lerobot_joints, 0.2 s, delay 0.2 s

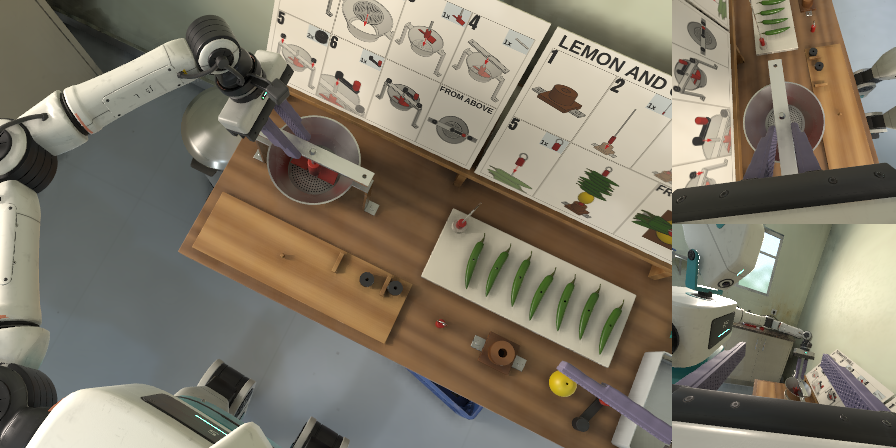R joints 22 55 29 107 -36 91 -43, 330 -268 1265, 9 99 -7, 98 -8 16, 128. L joints 82 42 -80 74 -76 78 -56, 564 180 941, 3 -43 -90, -100 -7 1, 25. Torso joints 365. Base. Camera 283 -59 1915, 19 11 -97, 51 -86 0
{"right_j1.pos": 22.5, "right_j2.pos": 55.3, "right_j3.pos": 29.2, "right_j4.pos": 107.5, "right_j5.pos": -36.5, "right_j6.pos": 91.4, "right_j7.pos": -42.9, "right_grip.pos": 100, "left_j1.pos": 82.3, "left_j2.pos": 41.8, "left_j3.pos": -79.9, "left_j4.pos": 74.4, "left_j5.pos": -75.7, "left_j6.pos": 78.5, "left_j7.pos": -55.6, "left_grip.pos": 20, "t1.pos": 365.3, "forward.pos": 0.0, "left.pos": 0.0, "turn_left.pos": 0.0}

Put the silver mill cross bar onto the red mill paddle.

{"right_j1.pos": 22.5, "right_j2.pos": 55.3, "right_j3.pos": 29.2, "right_j4.pos": 107.5, "right_j5.pos": -36.5, "right_j6.pos": 91.4, "right_j7.pos": -42.9, "right_grip.pos": 100, "left_j1.pos": 80.6, "left_j2.pos": 41.9, "left_j3.pos": -80.2, "left_j4.pos": 74.3, "left_j5.pos": -76.3, "left_j6.pos": 76.8, "left_j7.pos": -56.4, "left_grip.pos": 0, "t1.pos": 365.3, "forward.pos": -0.1, "left.pos": 0.0, "turn_left.pos": 0.0}
